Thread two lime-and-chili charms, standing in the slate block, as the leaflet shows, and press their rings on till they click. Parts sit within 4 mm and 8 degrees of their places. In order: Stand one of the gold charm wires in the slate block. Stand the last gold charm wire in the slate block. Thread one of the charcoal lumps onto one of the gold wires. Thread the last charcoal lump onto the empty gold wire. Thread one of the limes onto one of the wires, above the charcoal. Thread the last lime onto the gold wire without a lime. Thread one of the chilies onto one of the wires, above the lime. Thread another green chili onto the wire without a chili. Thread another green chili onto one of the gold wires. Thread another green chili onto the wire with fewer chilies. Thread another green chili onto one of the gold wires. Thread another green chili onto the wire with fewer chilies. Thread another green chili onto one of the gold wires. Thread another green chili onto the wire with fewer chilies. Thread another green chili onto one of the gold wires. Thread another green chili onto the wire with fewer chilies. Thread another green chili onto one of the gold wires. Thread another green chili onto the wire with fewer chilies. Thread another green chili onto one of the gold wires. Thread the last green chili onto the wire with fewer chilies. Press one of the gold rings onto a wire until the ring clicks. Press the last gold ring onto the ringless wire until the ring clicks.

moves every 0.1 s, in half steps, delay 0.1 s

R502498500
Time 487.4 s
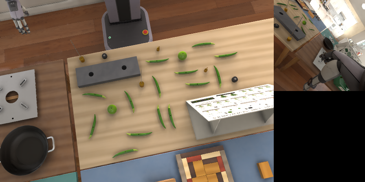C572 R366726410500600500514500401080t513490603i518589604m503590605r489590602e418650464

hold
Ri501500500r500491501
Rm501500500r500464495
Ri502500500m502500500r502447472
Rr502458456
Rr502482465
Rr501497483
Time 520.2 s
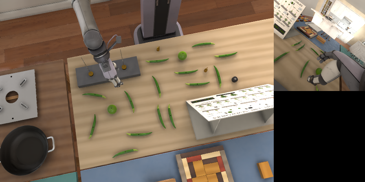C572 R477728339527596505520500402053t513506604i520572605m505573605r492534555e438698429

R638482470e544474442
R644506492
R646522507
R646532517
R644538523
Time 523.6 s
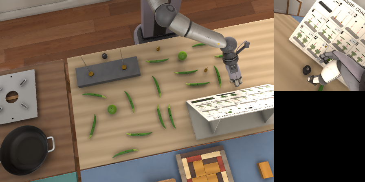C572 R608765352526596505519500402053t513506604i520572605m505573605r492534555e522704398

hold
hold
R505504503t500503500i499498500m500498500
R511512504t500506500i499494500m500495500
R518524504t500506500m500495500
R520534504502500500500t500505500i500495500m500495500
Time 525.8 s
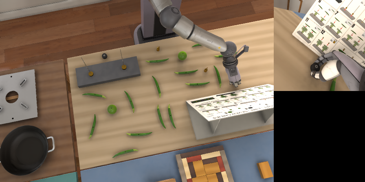C572 R611775353526596506519500402021t512521605i521555606m505554605r492534553e528710400

R469464504t502508498i499495498r500500498e458472484
R435446508t502507498i499496499m500497499r500500498e424456473
R404438511r500500498
R377436512r500501498
R364440516t500509498i499495499m500496499
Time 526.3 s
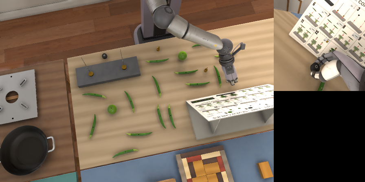C572 R601768354526596505519500402022t513520604i520555605m505554605r492534550e513701395

R358444517t500510498r500501499e356444498
R356446518r500501499e355452510
R354446518t501510498r500501498e355460522
R354446518i499494499e354462536
R353446520e358470547
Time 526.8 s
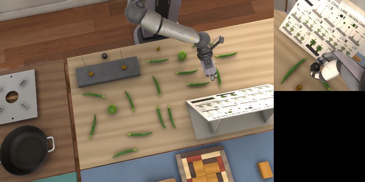C572 R573757356527596505519500402021t513521604i520555605m506554605r492536547e484691397

R355446520e362478558
R358444519500500502500e364486569
R358442519e370496578
R358440519e377504588
R360438519e383514595
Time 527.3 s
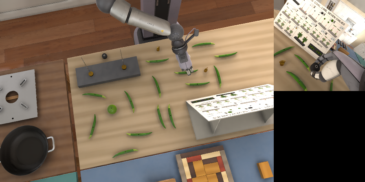C572 R545746359526596504519499402021t513521604i520555606m506554605r492536547e457689410

R362436519e395524599
R362434519e404532603
R362434519e417542602
R361434521e427552600
R361436521
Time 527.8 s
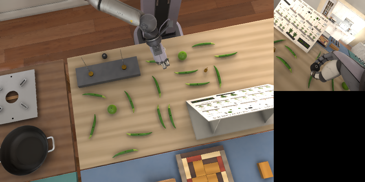C572 R517733362526596504519499402021t513521604i520555606m506554605r492536547e438695430

R361436521
R359438523
R359442523t502510498i499494498m499495498
R359446523
R363450524
